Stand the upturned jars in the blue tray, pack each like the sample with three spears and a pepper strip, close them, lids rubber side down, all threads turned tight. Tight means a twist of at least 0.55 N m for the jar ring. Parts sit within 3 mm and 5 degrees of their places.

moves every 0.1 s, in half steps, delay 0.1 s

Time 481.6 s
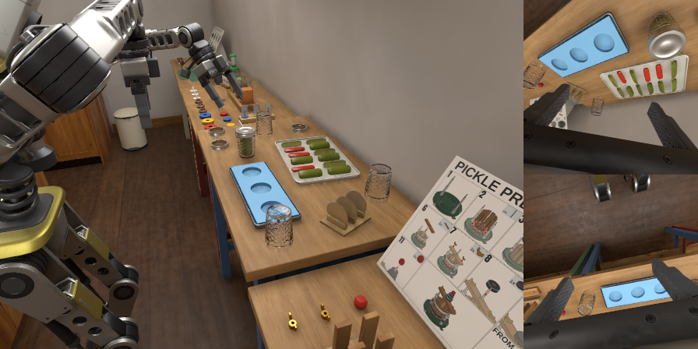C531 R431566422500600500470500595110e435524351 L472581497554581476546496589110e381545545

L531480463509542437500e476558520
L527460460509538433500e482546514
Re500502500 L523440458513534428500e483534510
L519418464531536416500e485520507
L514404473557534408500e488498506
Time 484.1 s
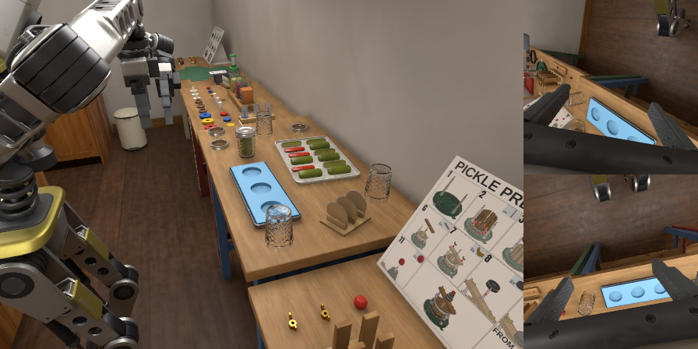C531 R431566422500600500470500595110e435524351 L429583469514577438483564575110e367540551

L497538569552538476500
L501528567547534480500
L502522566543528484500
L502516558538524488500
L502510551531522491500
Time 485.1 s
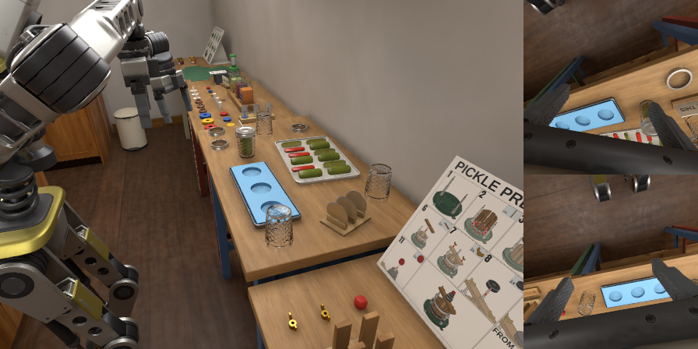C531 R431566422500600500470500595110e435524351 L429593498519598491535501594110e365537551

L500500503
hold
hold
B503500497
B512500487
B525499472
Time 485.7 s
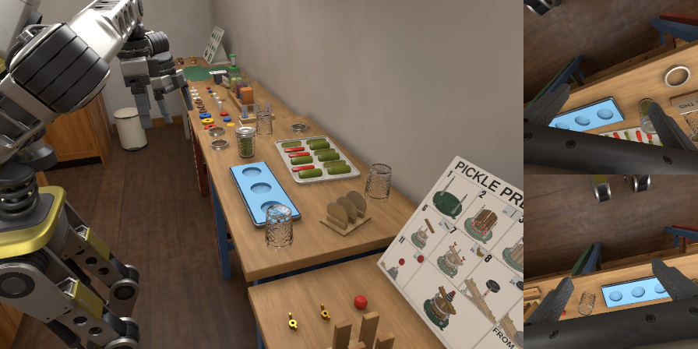C531 R431565421500600500471500596110e435524351 L430593498520598492537500593110e365537551

R506502499 L506502499 B538499458
B548498446
L504502498 B556497438
B560496434
B559496433
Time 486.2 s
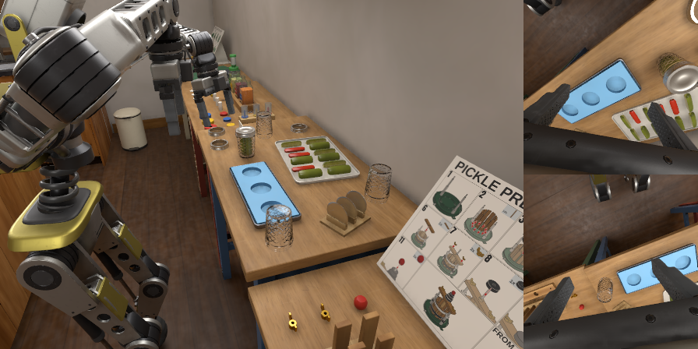C531 R453565410500600500490500599110e442524341 L467593486518598488554500584110e407537550

B556497437
B549497444
B540498455
B528499468
L496498502 B515500483
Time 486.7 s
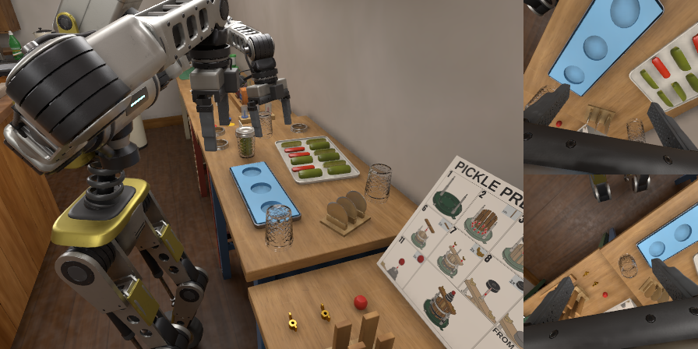C531 R475566393500600500511500599110e449524327 L504593464514598485571500571110e463537539

L495498504
hold
hold
hold
hold
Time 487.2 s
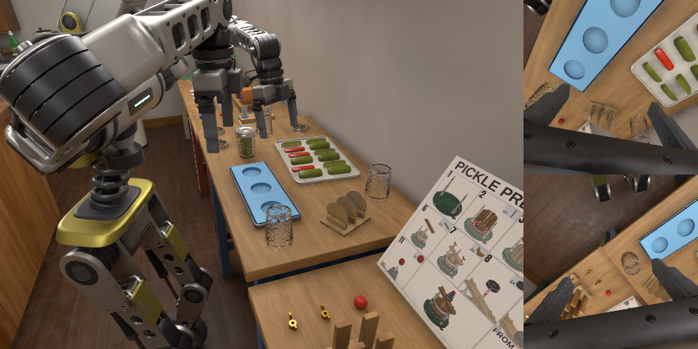C531 R476565391500600500513500599110e450524325 L506593462514598485572500569110e469537536

hold
hold
R513500475500500500460 L499500470500494503482
R526502447500500500460 L496500438501486506500
R537512421500500500460 L495502408504476508500
R546522410500500500466 L494502392505470511500e560468390
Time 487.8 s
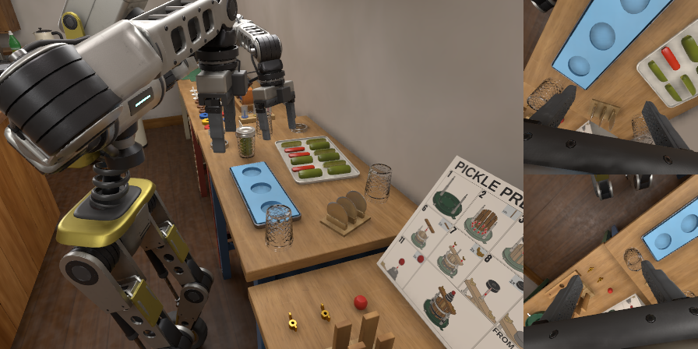C531 R479566386500600500513500599070e448526322 L506593455513598486568502573092e474535531

R546538410 L493506387505466511500e552470380
R540556418 L493510387505466511500e543482378
R532576435 L493516387505466511500e534494374
R525590452 L492522388506466509500
R516582472e489532485 L493534394506466509500
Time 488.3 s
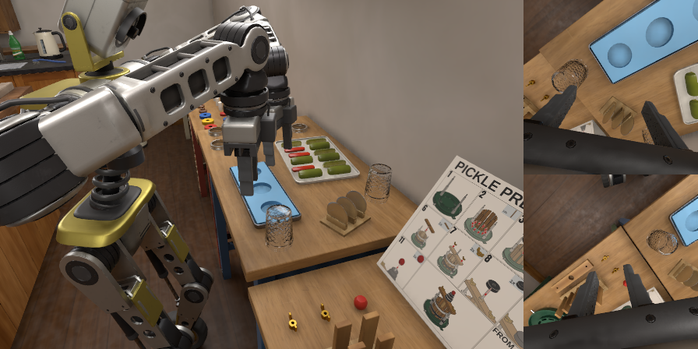C531 R490579363500600500513500599036e441538312 L504595424506600494542503591092e487529497

R507564487e495516494 L494544402506468509500
R502536497e498512496 L496552428504478505500
Re500508497 L497552456502488501500
L500532480500496500500
hold
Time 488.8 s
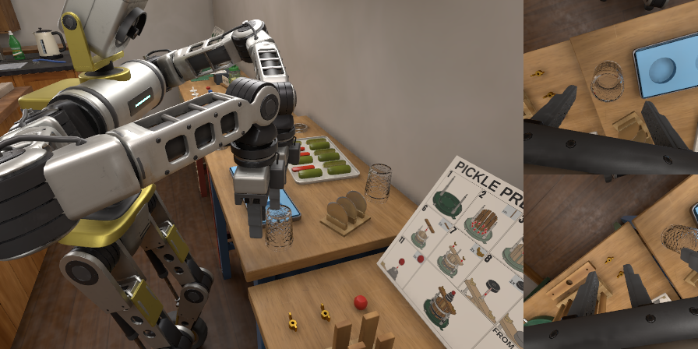C531 R492593359500600500513500599036e440544309 L502607401500600500518500598092e490536471

hold
hold
hold
hold
L502524501
L502548501500500500494
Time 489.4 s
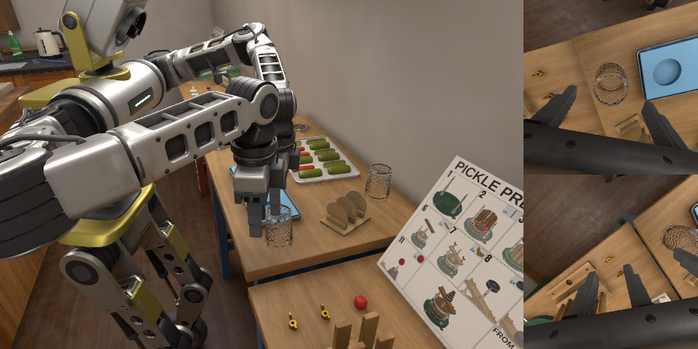C531 R492593359500600500513500599036e440544309 L503609401500600500518500598092e490538470

L500564500
L500568500500500500494
L500552500
L500530500500500500494
L500512500
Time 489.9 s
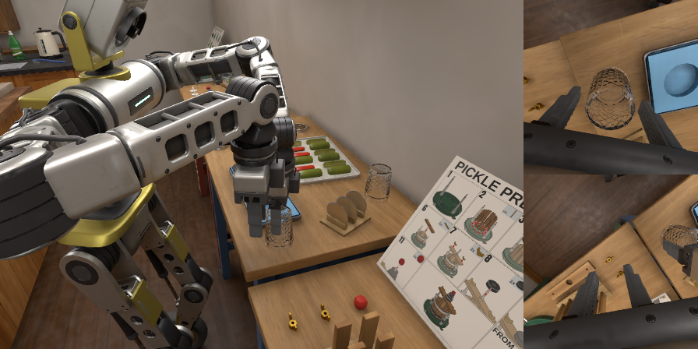C531 R492593359500600500513500599036e440544309 L503624401500600500518500598081e491545468

L500504500
hold
L500500500500500500494
hold
L500500500500500500494
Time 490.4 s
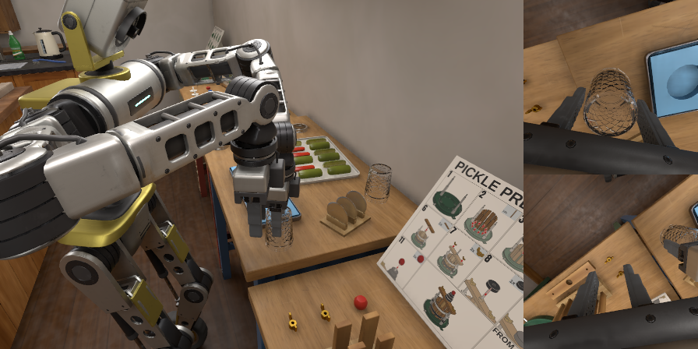C531 R492593359500600500513500599036e440544309 L503626401500600500518500598069e492546468

hold
L500500500500500500494
hold
L500500500500500500494
hold
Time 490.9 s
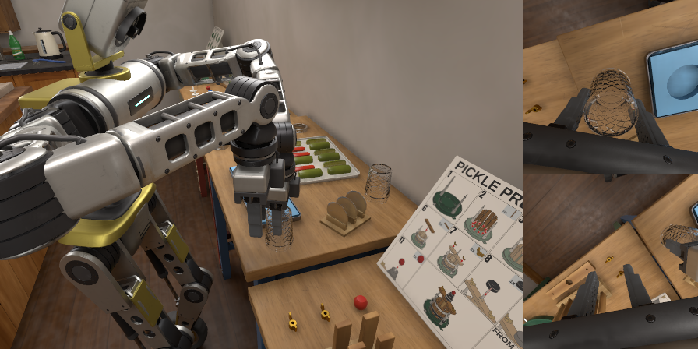C531 R492593359500600500513500599036e440544309 L503626401500600500518500598059e492546468

hold
hold
R501484506507512500540 L500470500500500500490
R502470511519526501540 L499440502497500500500
R500466520532542501537 L499424504484494501500
R502470528542554503500 L500422507469488505500
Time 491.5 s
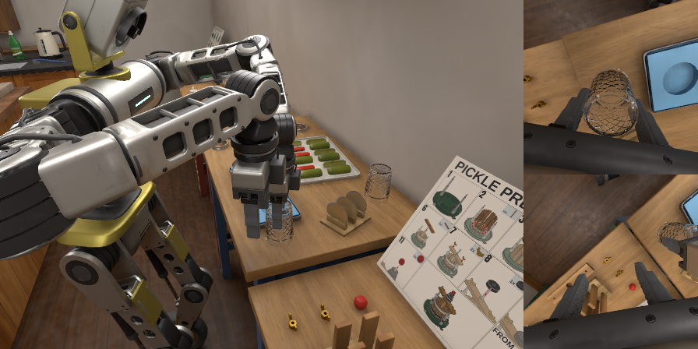C531 R492589361500599510526490596087e437544308 L503617401500600498518502598059e491541473

R504478535547558510500 L501430508456484510500e503482598
R506484539548558515500 L500442510449482512500
R506486539550558519500e472516487 L499446514445480515500
R506488539550556524500e474516488 L499446519443480518500
R505492541551550529500e475516490 L500450524444482519500
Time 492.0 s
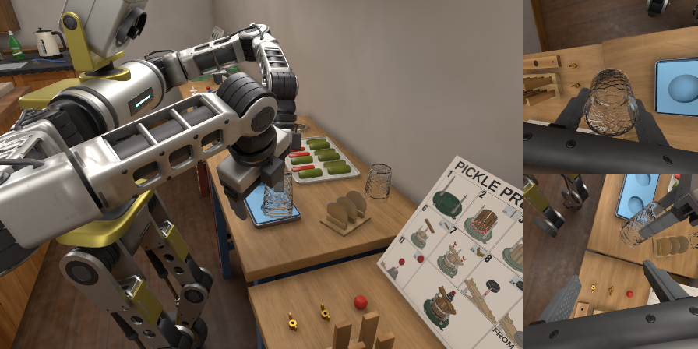C531 R494583371506585552574462555088e429549304 L503599404494588453498547588059e490543503

R504494542550546534500 L500452527446484520500
R505496541549544538500 L498456530444486523500
R504498542551540542500 L497458538444488523500
R504498542552536545500 L498464543445490525500
R505498541552530547500 L498468543446490527500
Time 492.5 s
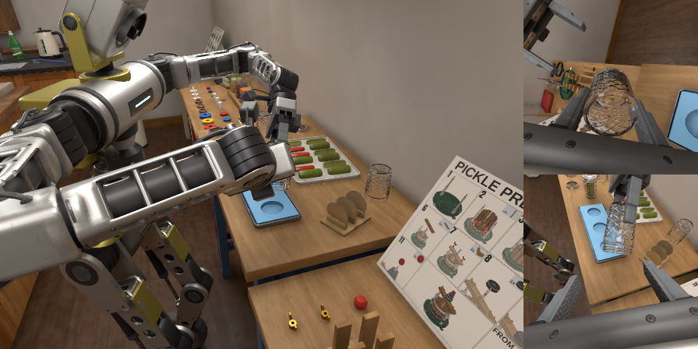C531 R495582381509558581597477505088e426553303 L502588412489554416476580555059e482558525

R505498541554524549500 L496476544446492527500
R505498541554520551500 L494482543448496527500
R506500544553516553500 L492490519460498521500e463560513
R506500544550510551500 L492496494473498513500e485540497
R506500544536506536500 L494498488485500507500
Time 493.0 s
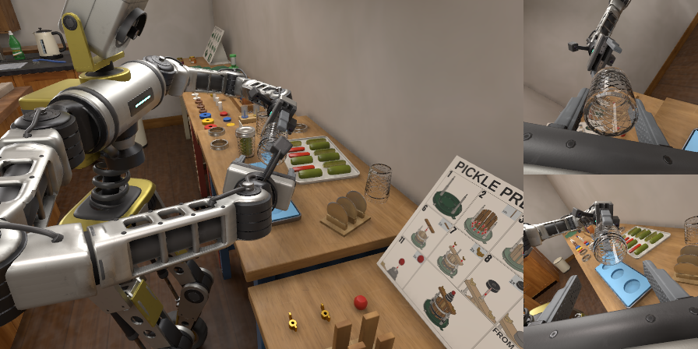C531 R496582393512516598594530484088e428561304 L501582423488507401453587512059e468580537

R506500546520502520500
R502498531509500509500
hold
hold
R498500499500500500500
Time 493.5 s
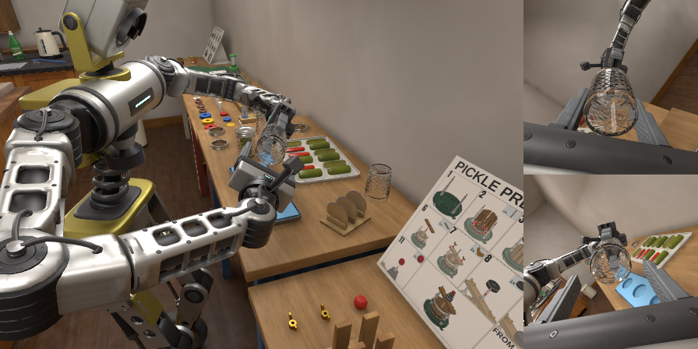C531 R497582402512500599586550489088e433567306 L500582421487500401451587506059e467583536

R500500500
R502500511
R503498530 L500500500
R505498548500498500494e533504516
R508500557e542502520
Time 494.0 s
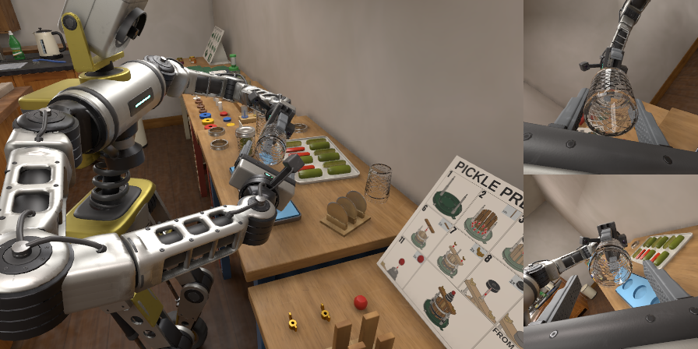C531 R498582405512500599586550489088e435567307 L500582421487500401451587506059e468583536

R507500552500500500496
R504498535
R502498518
hold
hold
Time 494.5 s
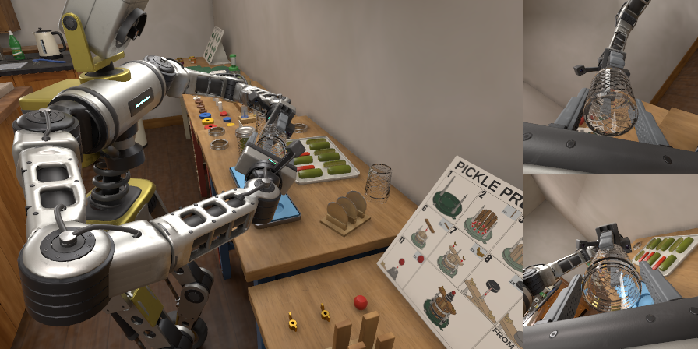C531 R499581416512500599586550490077e443568311 L500582421487500401451587506059e468583536

R501500498500500500494
hold
R500500500501500498494
hold
R498500499500500500494
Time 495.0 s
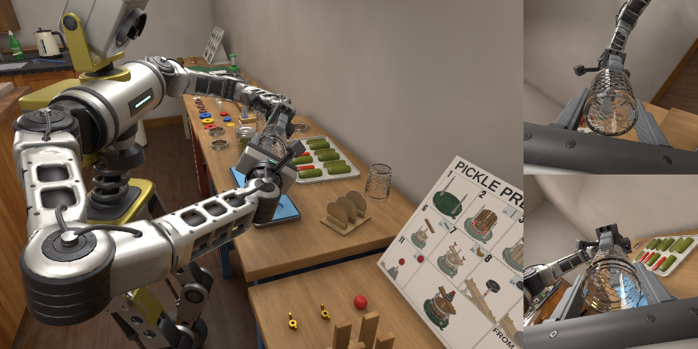C531 R499581416512500599586550490065e443568311 L500582421487500401451587506059e468583536

hold
R500500500
hold
R500500500500500500494
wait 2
R500500500500500500490 L500500500500500500529
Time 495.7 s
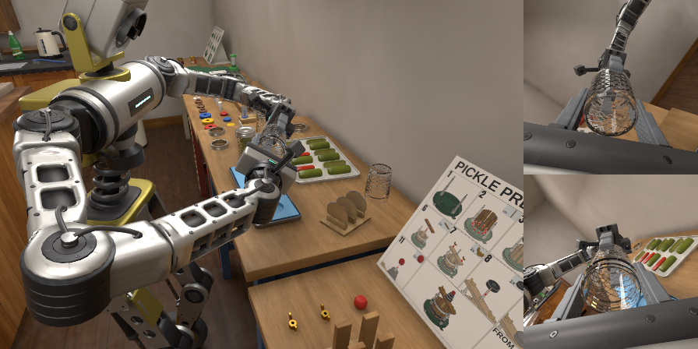C531 R499581416512500599586550490064e443568311 L500582421487500401450587506059e468583536

hold
hold
hold
L500500517
L505498548
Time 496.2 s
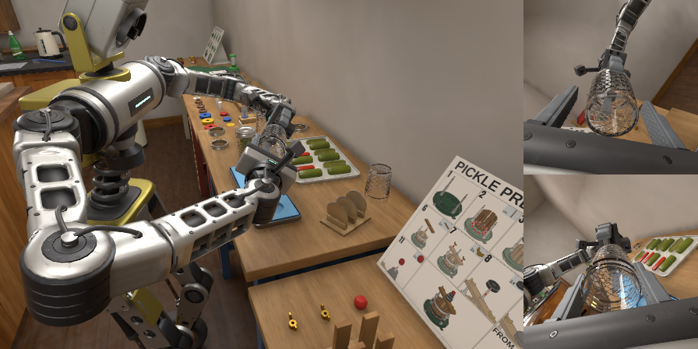C531 R499582416512500599586550490063e443568311 L500582422487500401450587506088e468583536

R500498497 L520482561507498493504
R499498492 L543460553520494482500
R497500480496500499500 L568452539534490470500
R496500472485500494500 L589464530545488461500
R495502484471496486500 L602480527550488458500e541430478
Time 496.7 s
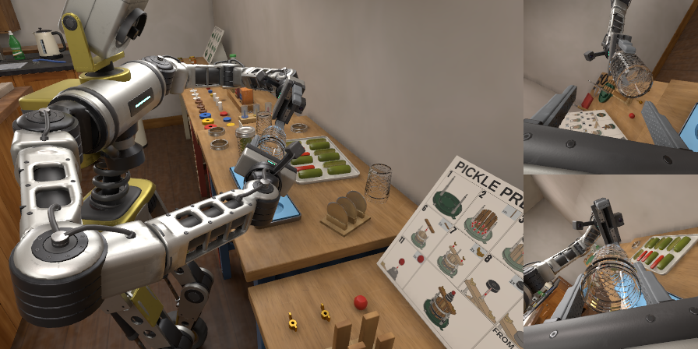C531 R499582413512503599587549488063e442567310 L512574435495521402465591521092e465573542

R495506511455494480500 L607492526553492457500e549432464
R498514533446492476500 L609506527558496458500
R501520543442490475500 L609520527561498460500
R501524543443486476500 L606532525561502463500
R502528538443484476500e550384578 L600546523562506466500
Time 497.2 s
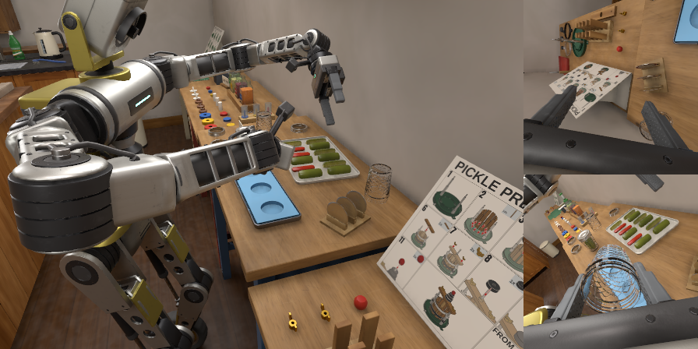C531 R498585419509546588595521479063e448547314 L542575442517566427498575567092e478556531

R503534534444480479500e545386594 L592560520564508470500
R503536530444478482500e540402608 L583572515564510472500
R503540527445476485500 L571586512566512476500
R501542523443474486500 L559598508566514481500
R500544520443470491500 L542596503551512488500
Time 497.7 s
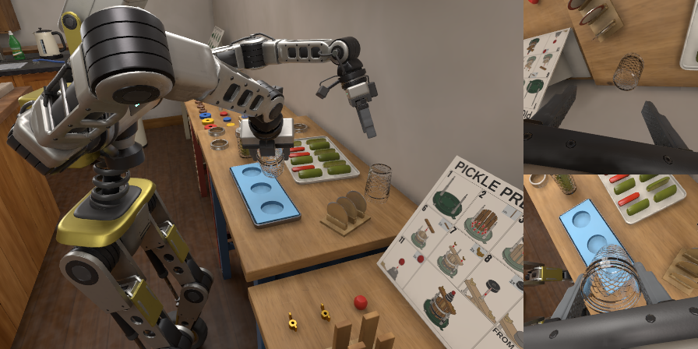C531 R499596428506585553600496496063e460519341 L565593448533591474519520596092e490549509

R499546519445470495500 L527588500529506494500
R498550516448470497500 L514566498512504497500
R499554512451470499500 L502532497
R499556509462476502500
R500558507480486500500e526544543
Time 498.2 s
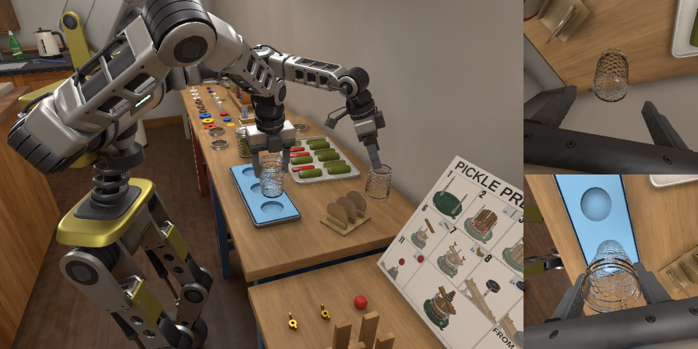C531 R499610432500600506596498527063e467515374 L571609448537593491524500597092e493554497

R500546503493496500500e524542508
R500520500
L500500500
hold
hold
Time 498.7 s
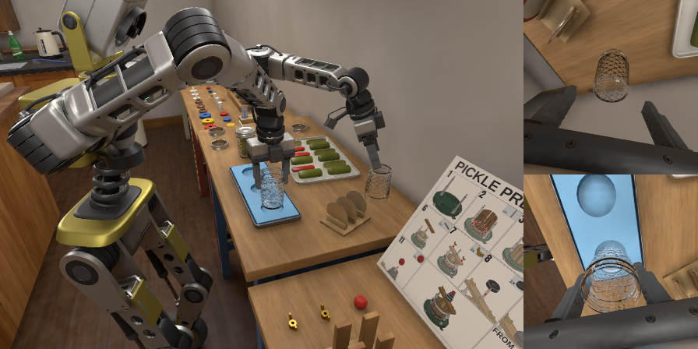C531 R499618432500600500595500530063e472523379 L571609448537593491524500597092e493554497

R500506500502500501504 L508522496
R499514502 L518546496500500500494
R500522500502500501500e511522495 L524562495
R500524500e514530491 L525562496500500500494
R498522499 L518546496
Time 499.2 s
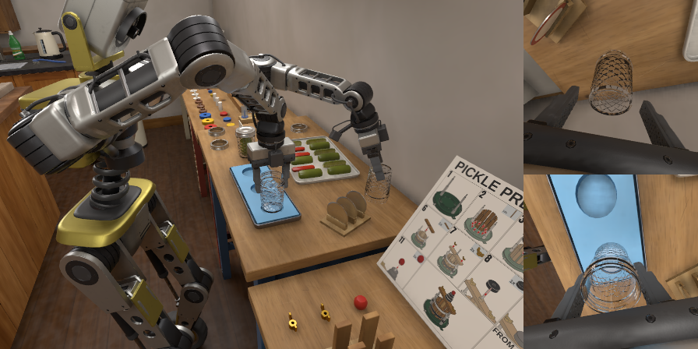C531 R499622433499600501595501530064e473525379 L575620447536593491524500597081e494559491

R498516499 L510528497500500500494
R499508502 L506512499
hold
hold
L500500500500500500494
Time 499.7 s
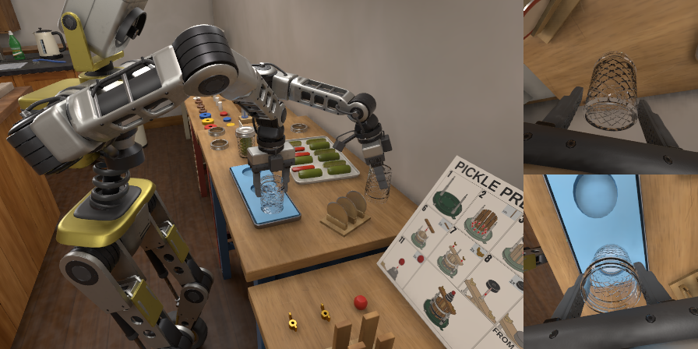C531 R499624433499600501595501530064e474528378 L577625446536593491524500597075e494564485

hold
L500500500500500500494
hold
L500500500500498500494
hold
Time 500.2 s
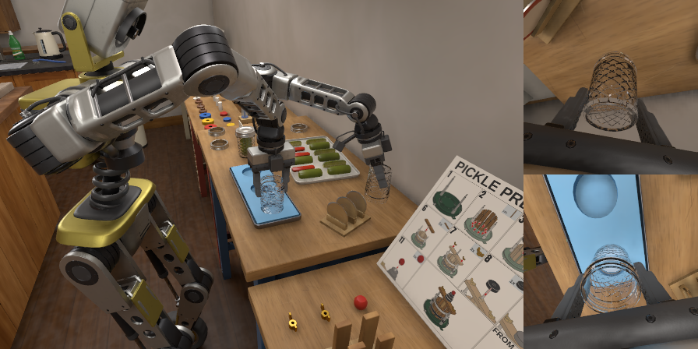C531 R499624433499600501595501530064e474528378 L577625446536593491524500597060e494564485

L500500500500500500494
hold
hold
hold
R500506500500500500520 L500468500500500500490
L497432500
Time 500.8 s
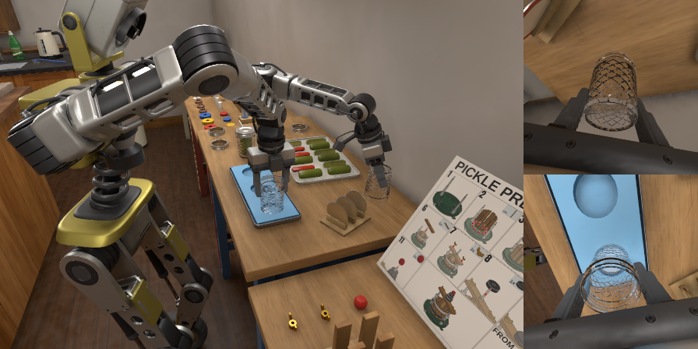C531 R499624433499600501595501530064e474528378 L577625446536593491524500597060e494564485

L488402499
R498494499 L476388495496498499500
R498466499 L462386495477490501500
R500434500503500500504 L444394492456482503500e477454600
R498416499513508499500 L425408488442478505500
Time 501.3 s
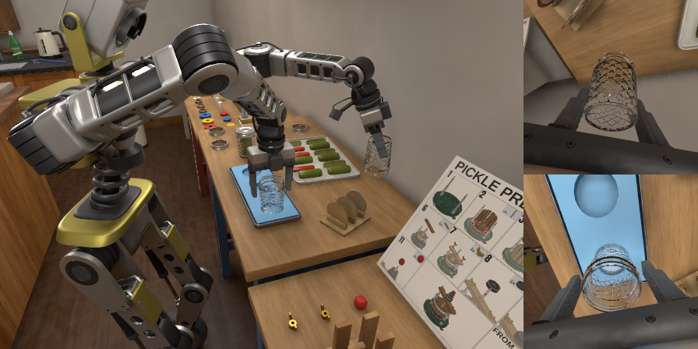C531 R499622432499600501595501530084e474527378 L572600445537592486520507598060e493551496

R499412494526516499500 L411422483435476512500
R499422487542526500500 L399438479431476517500
R500436483555532503500 L392454476430478521500
R498446479560534506500e463512370 L387468472430480526500
R497450470560534509500 L383478470432484530500
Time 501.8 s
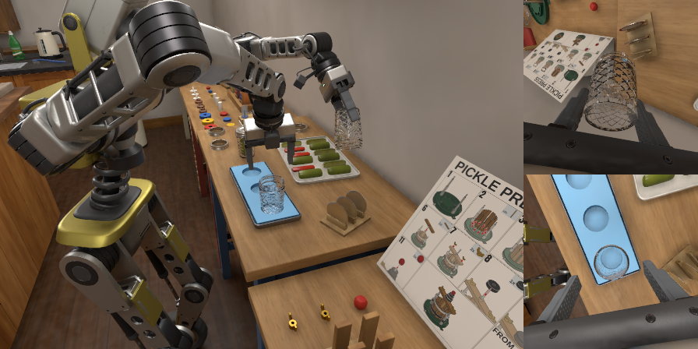C531 R499600430502595531599494511088e466519354 L547580441536574443495563578060e481551527

R497454463561532512500 L381490466432488532500
R498458459563528516500 L383500460433492535500
R498464454563526519500 L388512454435496539500e455544534
R498470449562524523500 L397522448439500540500e470544521
R500470448562520523500 L415530443458504531500
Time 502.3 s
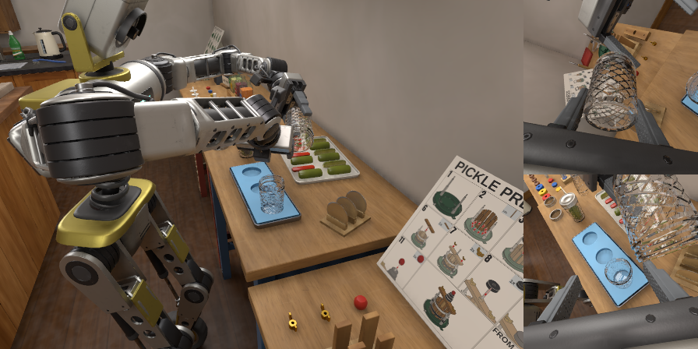C531 R497588420508562578598510481087e452537320 L516578431527535410464590525060e465562543

R504470446564516521500 L441540448482506519500
R509470440565514520500 L465538467499508512500
R509470440562512517500 L479530488
R504484461545506513500
R506496482527502507500
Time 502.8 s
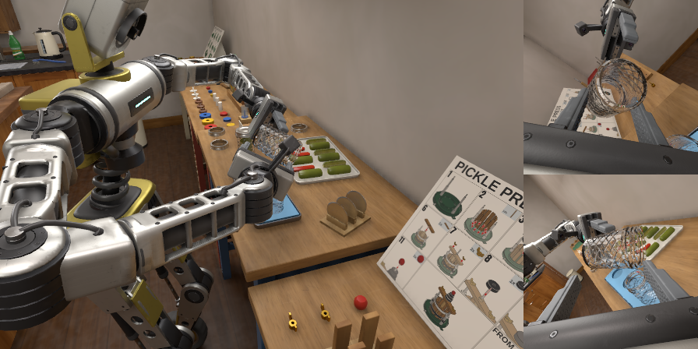C531 R497582403512508599587547485088e433567306 L502583421520519404451587507059e467567542

R505498496512500504500
hold
R499500502
hold
hold
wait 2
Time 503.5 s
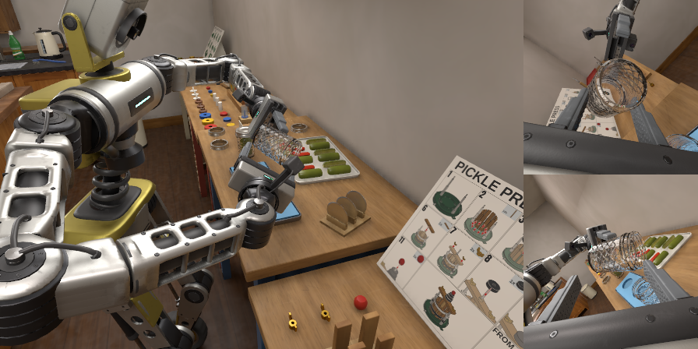C531 R497582402513500599586550489088e433568306 L502583421521519404451587507059e467567542

R499500502
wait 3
B500500503
B500500511
L500500500 B500500523
R499500502 B500500535
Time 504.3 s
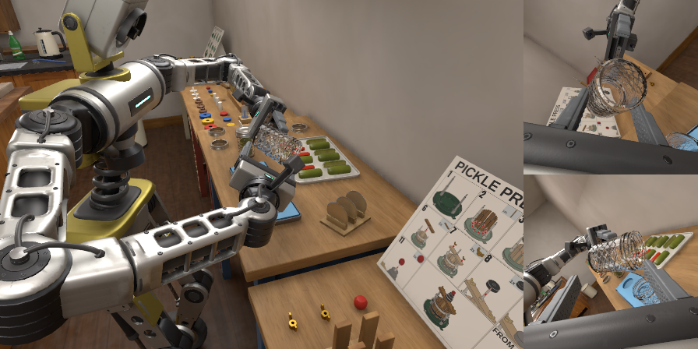C531 R498582403511500599586550490088e435568306 L503583423522519404451587506059e465567543

Re503490500 B500500546
L499498502 B500500555
B501500563
R500500503 B501500569
L500500500 B501500573
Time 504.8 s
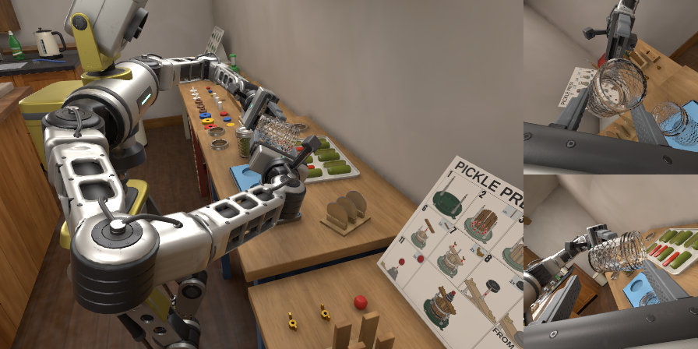C531 R501582422492500600586550507088e458567315 L502583442539519410451587497059e443567553

B501500575
B501500575
L500500500 B501500572
B500500568
B500500563
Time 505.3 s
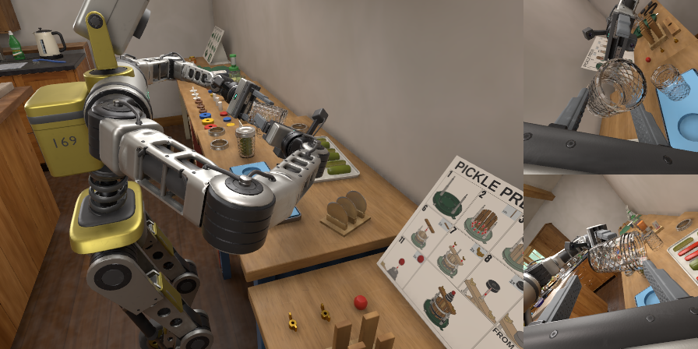C531 R500582452464500593581550531088e489567336 L496583471563519425454587483059e407568560

B501500555
B501500546
R501502498 B500500535
R500500497 L500498497 B500500524
B500500512
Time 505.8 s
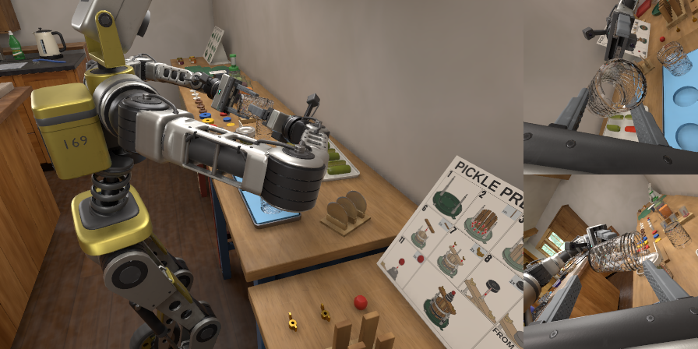C531 R494582471446500584573550546088e507567356 L486583489577519439458587474059e382568559

R502500497 L502500497
hold
L500498500
hold
hold
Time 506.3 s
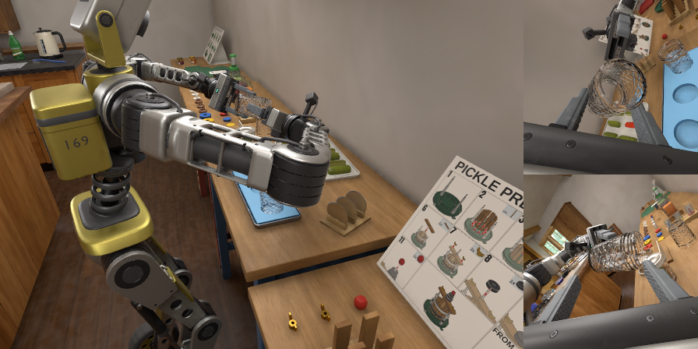C531 R494582472445500583572550548088e508567358 L485583490578519441458587473059e379567559

hold
R502502504502492501500 L501502498498506499500
R504502508505484504500 L501500498497516498500
R509504511506478505500 L501500498494522495500
R511506513508472506500 L500498497490526493500
